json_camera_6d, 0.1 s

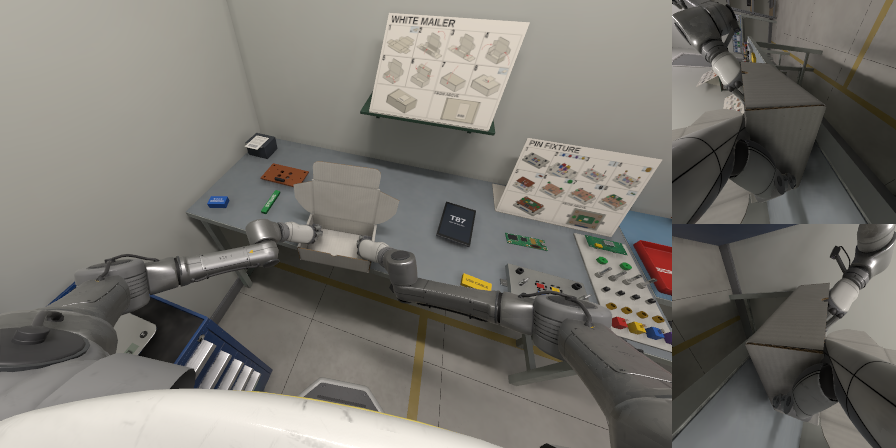R 135 83 873, 29 -13 95, -94 -21 26, 6, tips 17 44 134, 24 65 133, 7 66 134, -11 66 130. L -102 29 915, 12 -17 98, -98 -18 9, 9, tips 17 -39 134, 24 -61 134, 7 -67 134, -11 -65 130. Base. Head 10 50. Camera 1552, 0 -64 -77
{"right": {"position": [0.135, 0.083, 0.873], "rotation": [-0.166, 0.968, 0.187, -0.943, -0.211, 0.256], "gripper": 0.006, "thumb": [0.017, 0.044, 0.134], "index": [0.024, 0.065, 0.133], "middle": [0.007, 0.066, 0.134], "ring": [-0.011, 0.066, 0.130]}, "left": {"position": [-0.102, 0.029, 0.915], "rotation": [-0.161, 0.969, 0.189, -0.980, -0.179, 0.086], "gripper": 0.009, "thumb": [0.017, -0.039, 0.134], "index": [0.024, -0.061, 0.134], "middle": [0.007, -0.067, 0.134], "ring": [-0.011, -0.065, 0.130]}, "base": [0.000, 0.000, 0.000], "head": [0.169, 0.880]}

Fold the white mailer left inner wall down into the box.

{"right": {"position": [0.136, 0.081, 0.880], "rotation": [-0.155, 0.962, 0.226, -0.952, -0.207, 0.228], "gripper": 0.000, "thumb": [0.019, 0.064, 0.126], "index": [0.023, 0.062, 0.132], "middle": [0.007, 0.065, 0.134], "ring": [-0.011, 0.065, 0.130]}, "left": {"position": [-0.101, 0.032, 0.921], "rotation": [-0.159, 0.961, 0.225, -0.979, -0.183, 0.093], "gripper": 0.000, "thumb": [0.018, -0.056, 0.128], "index": [0.024, -0.060, 0.133], "middle": [0.007, -0.067, 0.134], "ring": [-0.011, -0.065, 0.131]}, "base": [0.000, 0.000, 0.000], "head": [0.171, 0.879]}
